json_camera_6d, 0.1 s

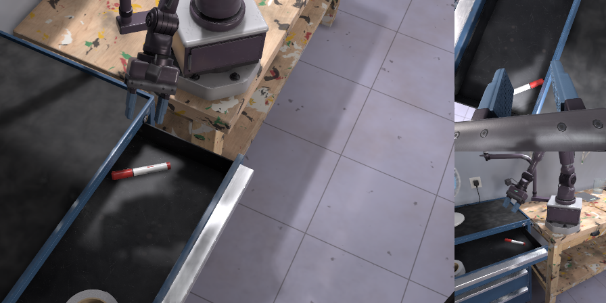R -163 -73 1316, -21 96 20, -94 -14 -32, 48. Camera 1290, 9 -58 -81
{"arm": {"position": [-0.163, -0.073, 1.316], "rotation": [0.275, 0.255, -0.927, -0.937, -0.143, -0.317], "gripper": 0.048}}

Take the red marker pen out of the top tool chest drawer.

{"arm": {"position": [-0.162, -0.065, 1.331], "rotation": [0.137, 0.246, -0.960, -0.943, -0.265, -0.203], "gripper": 0.048}}
